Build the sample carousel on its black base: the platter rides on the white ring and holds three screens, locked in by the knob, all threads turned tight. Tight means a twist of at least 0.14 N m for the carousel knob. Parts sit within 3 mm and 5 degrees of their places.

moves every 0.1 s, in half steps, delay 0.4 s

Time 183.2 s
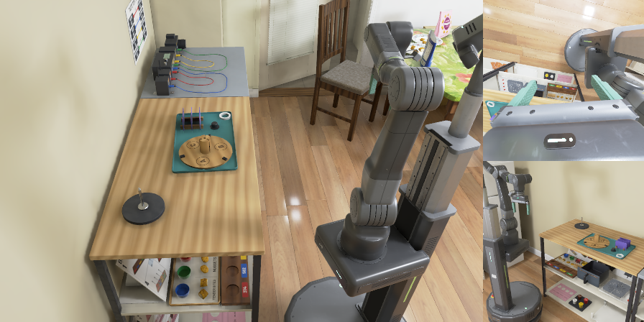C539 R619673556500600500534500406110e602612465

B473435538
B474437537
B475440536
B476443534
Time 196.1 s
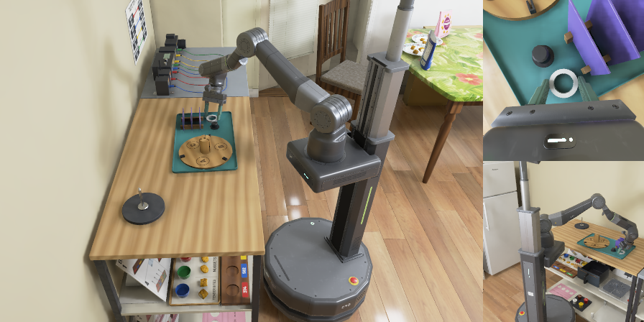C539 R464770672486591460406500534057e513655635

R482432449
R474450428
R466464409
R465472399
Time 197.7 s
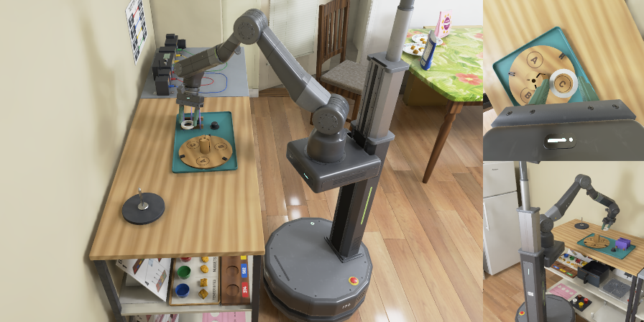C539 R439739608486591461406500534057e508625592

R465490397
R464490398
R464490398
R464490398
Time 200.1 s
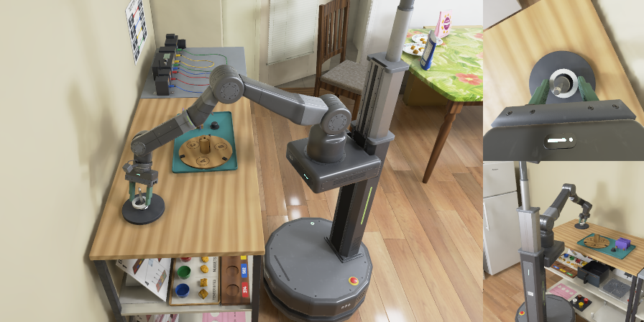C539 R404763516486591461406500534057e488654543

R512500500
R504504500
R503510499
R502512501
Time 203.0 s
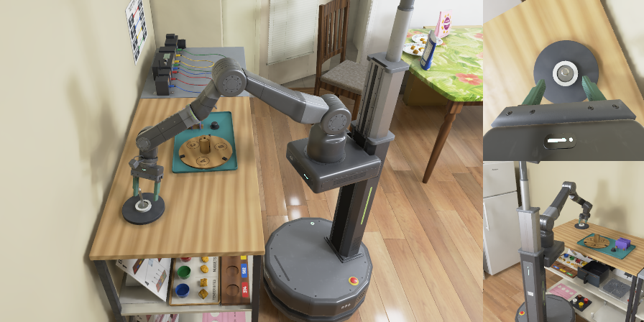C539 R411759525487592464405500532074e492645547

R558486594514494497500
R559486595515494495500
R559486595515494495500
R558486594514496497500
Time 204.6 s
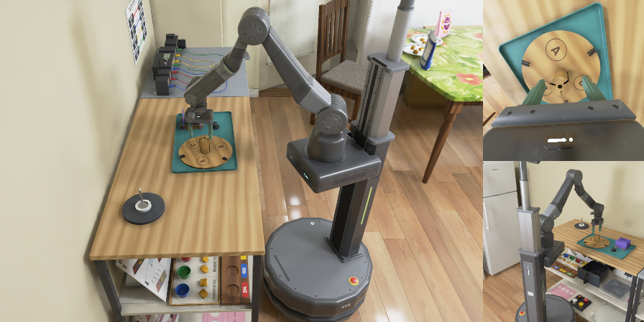C539 R458748603500600499401500517074e512618578

hold
hold
R504504500
R506514501
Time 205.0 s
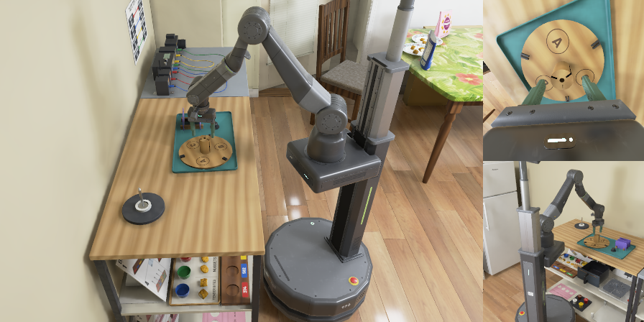C539 R459749605500600500401500517074e511619579

R506528501501502503500
R506536501
R507534500
R505526499
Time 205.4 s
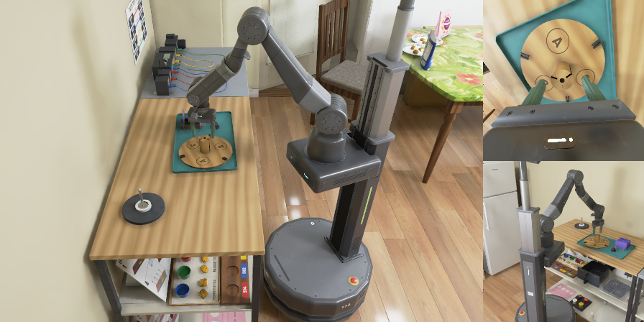C539 R459751605501600500401501517074e511620579

R501516498
R503510499
hold
R503500499
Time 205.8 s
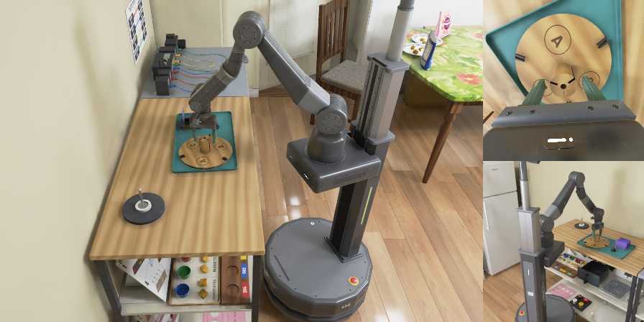C539 R460758605499600500402499517074e507623580

R501498498
hold
R501498498500500500464
hold
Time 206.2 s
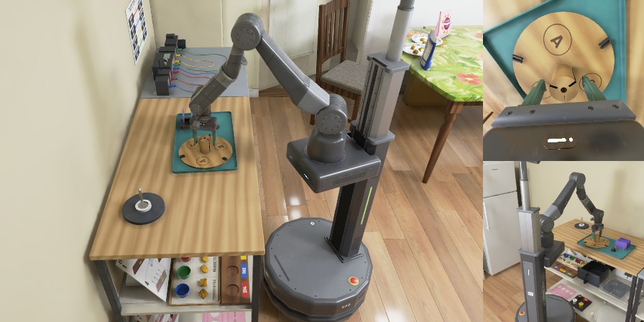C539 R460760605499600500402499517074e506624580

R503498499
hold
hold
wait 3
R503484499
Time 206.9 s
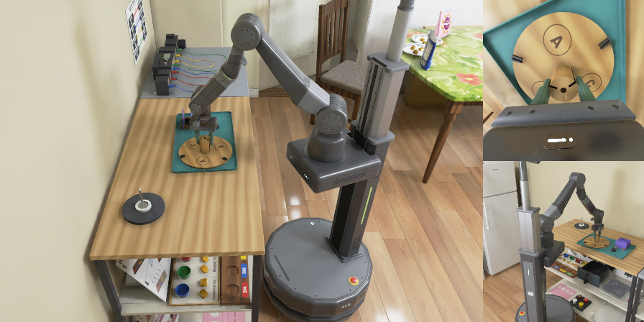C539 R460760605500600500402500517049e506624580

R499466497
R492444483
R483428466
R470426445
R459434428
R451444419
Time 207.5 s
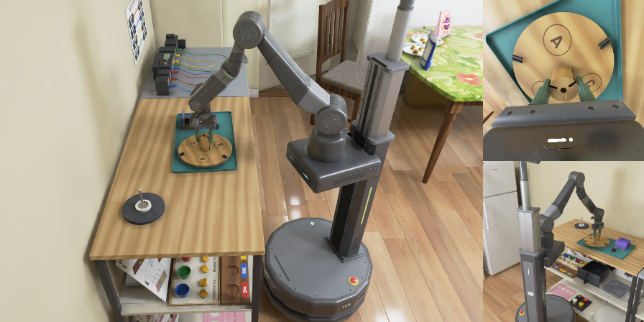C539 R459753604500600500402500518049e509621579

R450450416
R450458413
R451462412500498500500
R449466411
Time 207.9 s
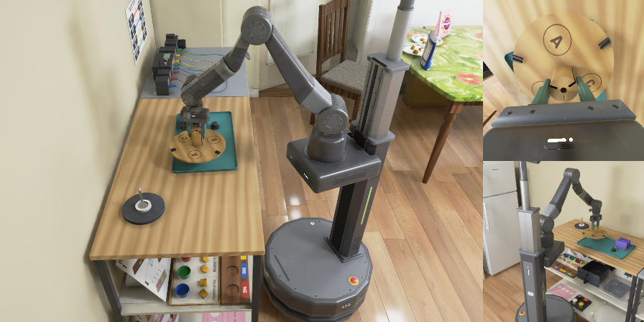C539 R449738587500600500402500518049e514616570

R447468409
R447470409
R447472409
R447478409
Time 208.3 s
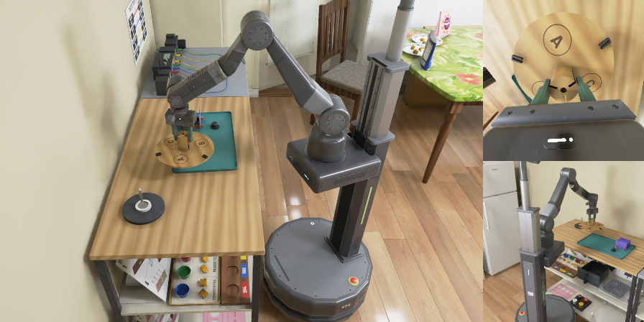C539 R439731570500600501401500517049e512617560

R448482408
R448484408
R446488408
R446496408
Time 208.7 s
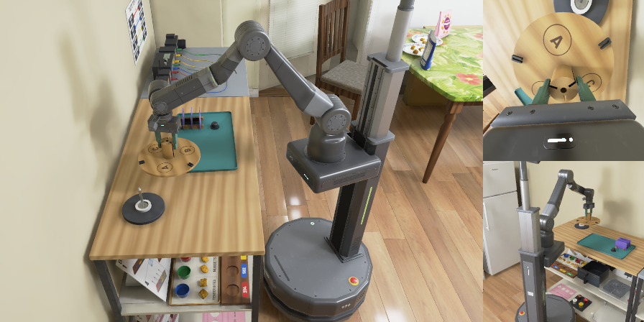C539 R426726551500600501401500517049e508623550

R449504411
R457512425
R467520443
R482522468
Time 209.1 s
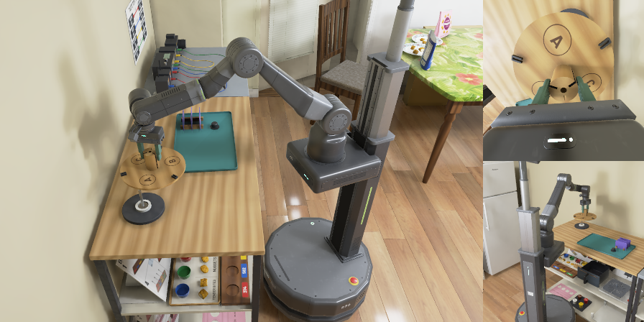C539 R414724530500600501401500517049e501634540

R495518490
R502508501
hold
hold
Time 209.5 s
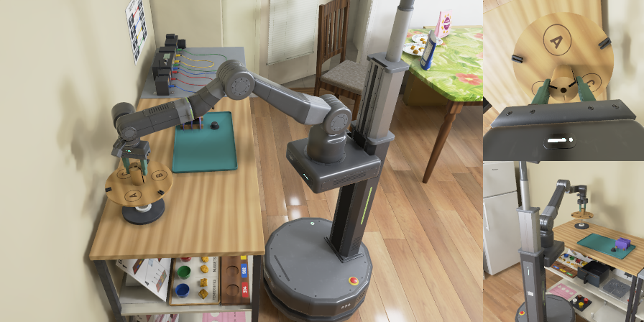C539 R406729517500600501401500517049e495646533

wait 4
R503496502
hold
R502496501
hold
R502498501
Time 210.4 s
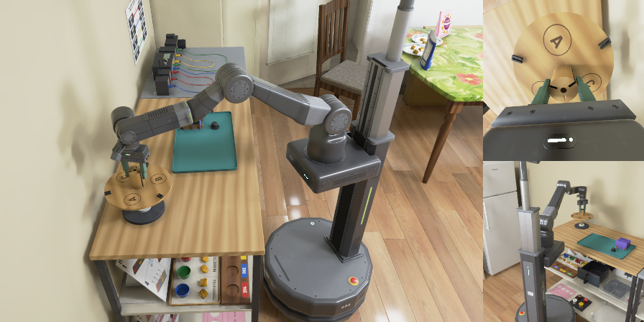C539 R406731517500600500401500517049e495647533

R502500501498500499500
R502504501
R502510501
R503514499499500502500
R503514499
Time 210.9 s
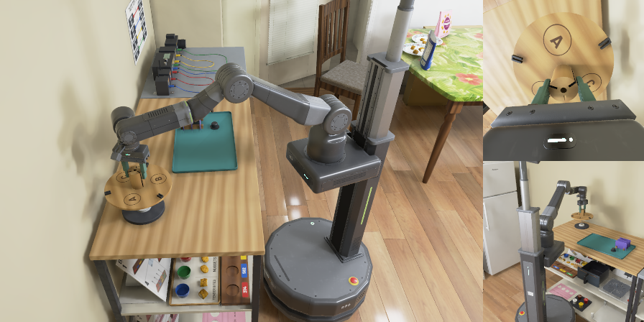C539 R406731517500600500401500517049e494647533

R503510502
R502506501
R502504501
hold
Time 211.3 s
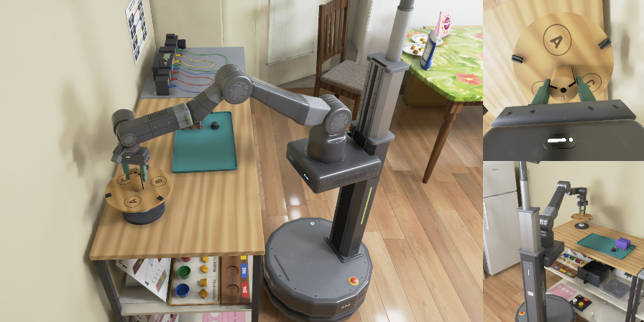C539 R406734517500600499401500517049e494648533

hold
hold
R503506499
R503518499
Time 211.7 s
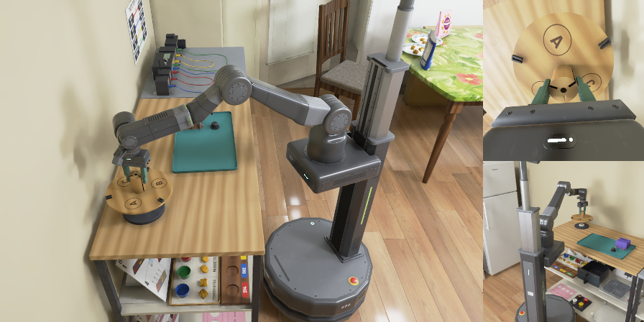C539 R406736517500600499401500517049e494649533

R503534499
R502546501
R502550501
R503548502
R502536501
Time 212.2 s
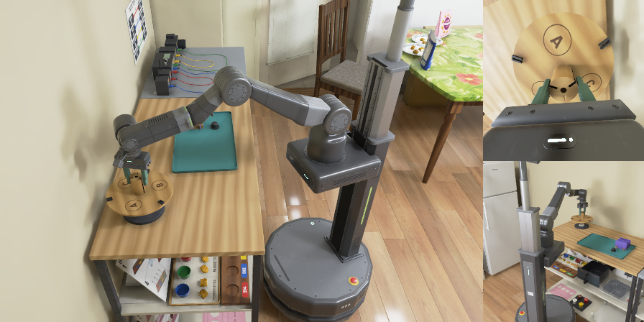C539 R406740517500600499401500517049e493651532

R503528499
R503518499
R503510502
R502502501
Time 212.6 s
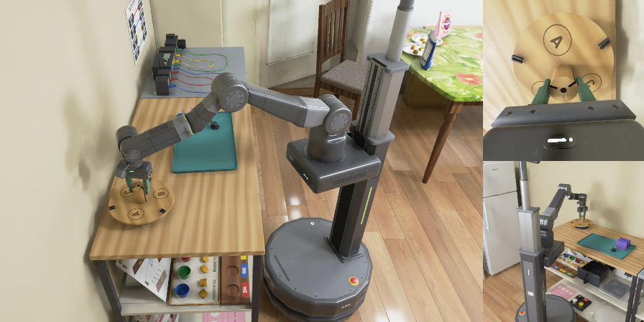C539 R406751517500600499401500517049e491656532

hold
hold
R503502499500500500516
hold
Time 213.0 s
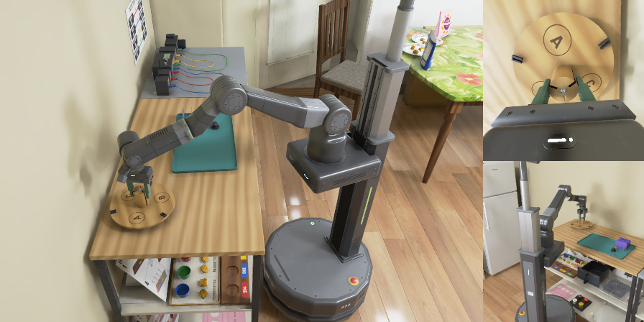C539 R406754517500600499401500517049e490657531

hold
R502500501
hold
hold
hold
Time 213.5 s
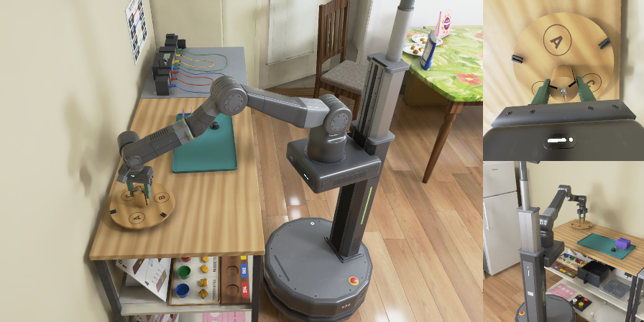C539 R406755517500600500401500517065e490658531

hold
R502482501
R502466501
R502450504
R504444512500500500460
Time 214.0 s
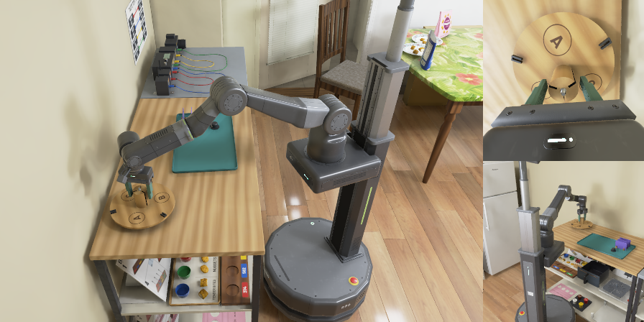C539 R406755517500600499401500517065e490658531

R509450538500498500460
R514462569500496500460
R516474594500494500500
R518484605500494500473
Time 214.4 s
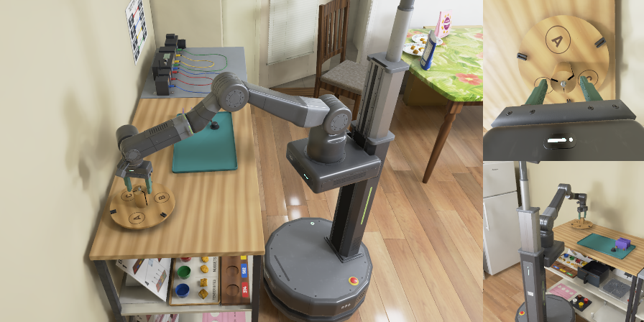C539 R407744519500600499401500517065e492652533

R520494610500496500500
R520498610500496500500
R520500610501494498500
R520502610501494498500
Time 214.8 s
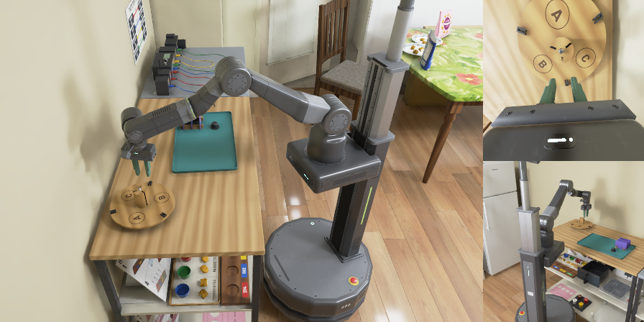C539 R409740537500600499401500513024e494642543

R520506610502494501500
R521506609502494501500
R519508607500494500500
R519512607500494500500
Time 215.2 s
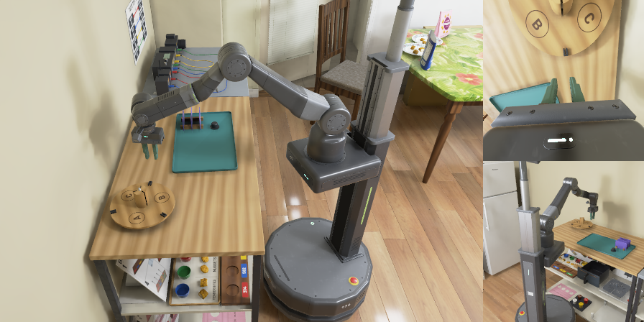C539 R413740561500600499400500509024e495638556

R521516609
R521514609502496501500
R519512607502494501500
R519508607500494500500
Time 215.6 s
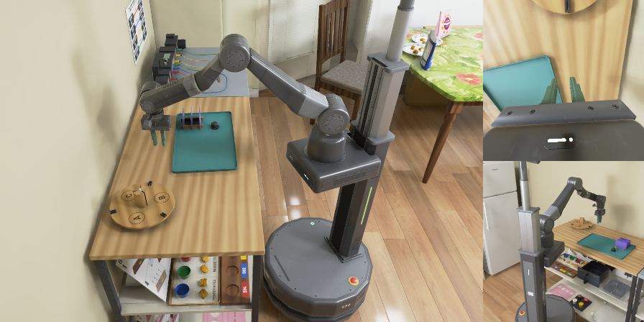C539 R417742585500600499400500504024e495636568

R519506607500494500500
R521506609500494500500
R521506609502494501500
R521506609502494501500
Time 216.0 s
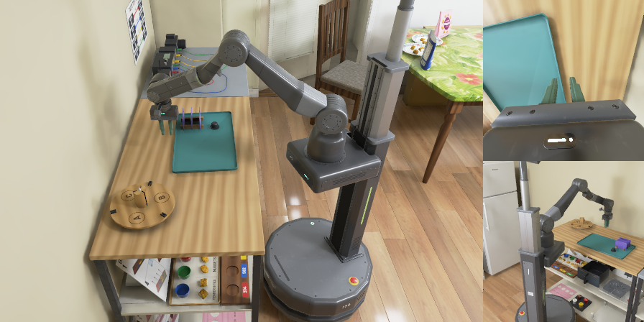C539 R421746613500600499400500500024e495638581

R519506607
R520508606501496498500
R517508599500494500500
R517510588502494501500
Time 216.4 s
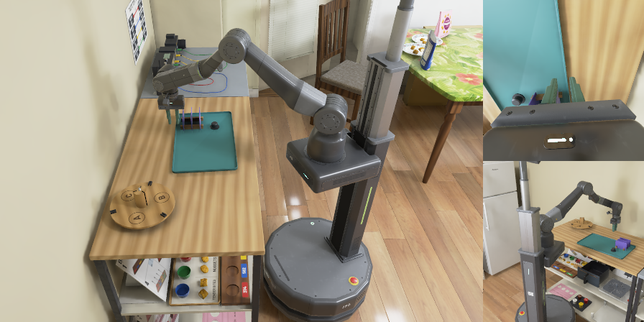C539 R425747634500600499400500496024e496643595

R514512562
R507510535
R503506514
hold
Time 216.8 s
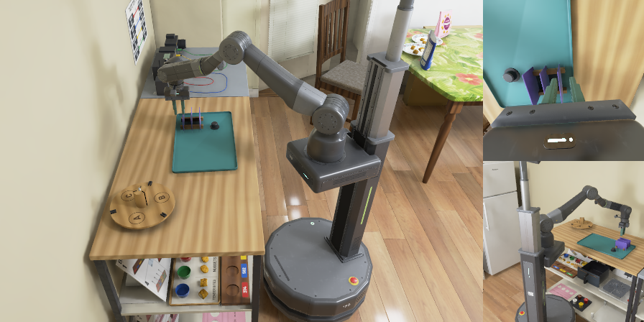C539 R428750656500600499400500492024e496650607

hold
hold
hold
hold
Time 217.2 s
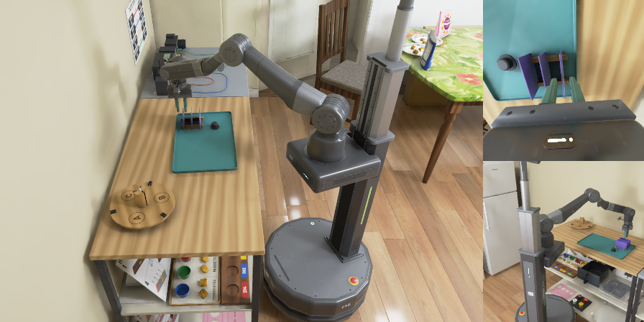C539 R429752661500600500400500492024e496653610

R502498497
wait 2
R504496498
hold
R503504499
R504518500
R504530500
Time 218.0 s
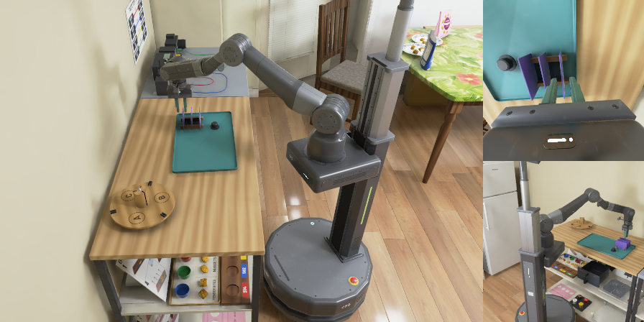C539 R429752660500600500400500492024e496653610

R503540499
R503538499
R504524498
R504510498
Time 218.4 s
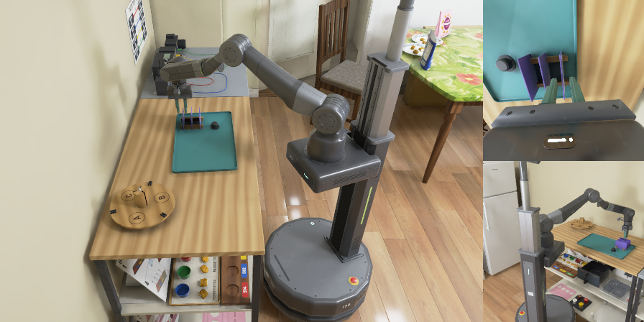C539 R429754660500600500400500492024e495654610

hold
hold
hold
R503498499500500500476
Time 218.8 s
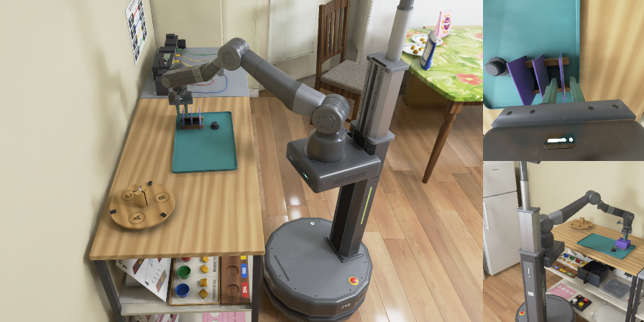C539 R430761660500600500400500492024e494658611

hold
hold
hold
hold
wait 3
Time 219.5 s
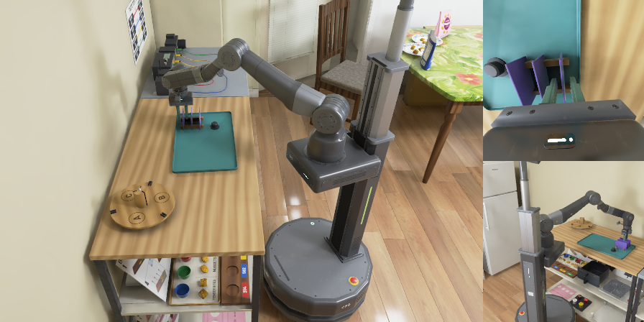C539 R430762660500600500400500492016e494658611

R501482498
R501464498
R501448494
R500442484
R495442455500502500500
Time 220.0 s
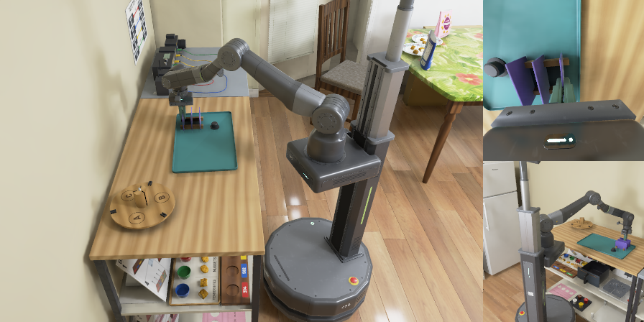C539 R430761660500600500400500492002e494657611

R489450426500504500500
R485460405500504500500
R485470395500504500500
R485476390500504500500
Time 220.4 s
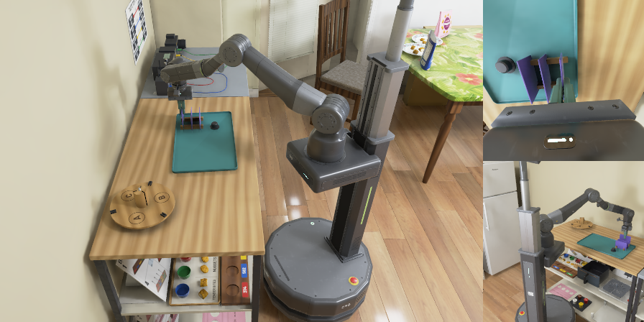C539 R429751658500600500400500492002e496649607

R484480387498504499500
R483482389497504501500
R485484390500504500500
R483482389500504500500
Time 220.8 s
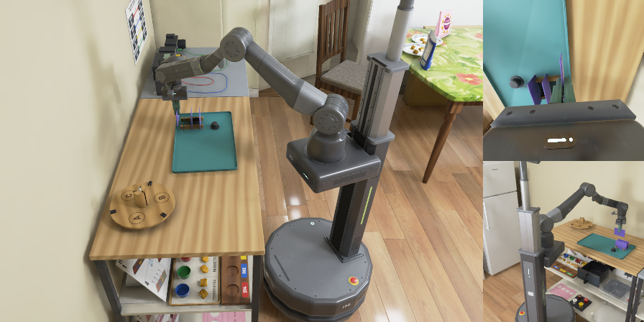C539 R425742634500600500400500496002e497640594

R484484387500504500500
R483486389499504502500
R483486389499504502500
R483486389500504500500
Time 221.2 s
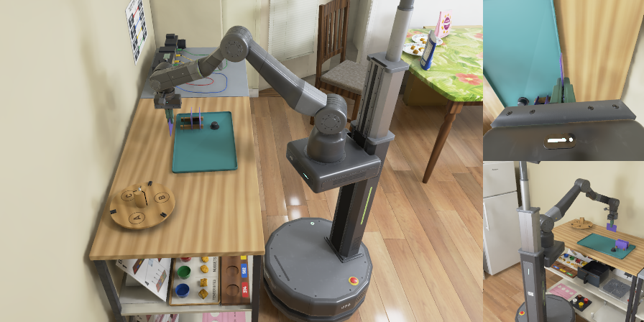C539 R421739612500600500400500498002e497636580

R483486389500504500500
R483486389500504500500
R486484388498504499500
R486484388498504499500
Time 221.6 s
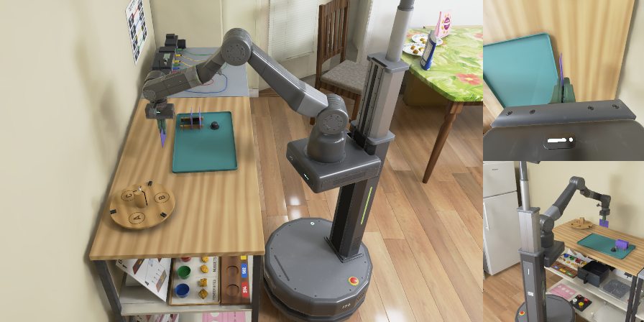C539 R417737588500600500400500502002e497634568

R483484389499504502500
R483488389499504502500
R486490393500504500500
R487496410500504500500
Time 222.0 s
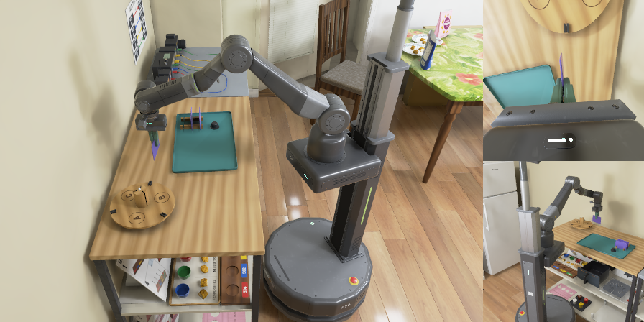C539 R413734564500600500400500505002e496636555

R490504431
R495512462
R499516486
R501510498
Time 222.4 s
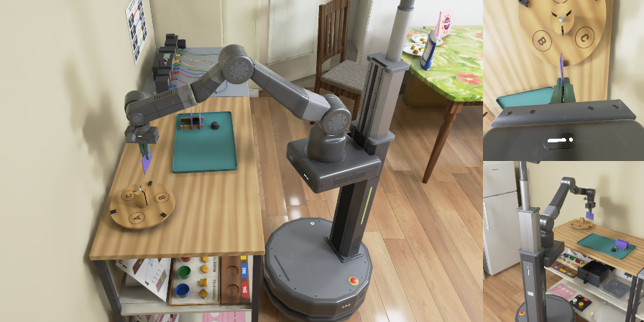C539 R409732540500600500400500508002e495640544

hold
R502498501
hold
hold
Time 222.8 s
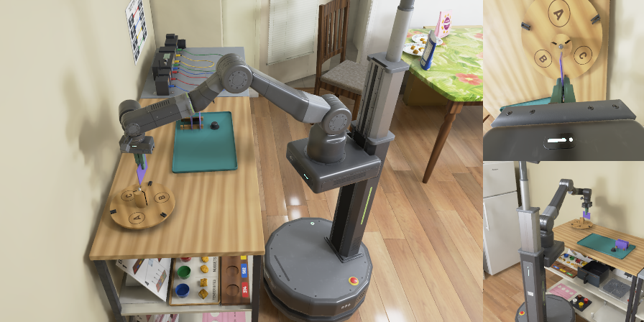C539 R408735533500600500400500509002e494643541

hold
hold
R502498501
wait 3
R503502502
R503508502501502503500
R503512502
R503514499
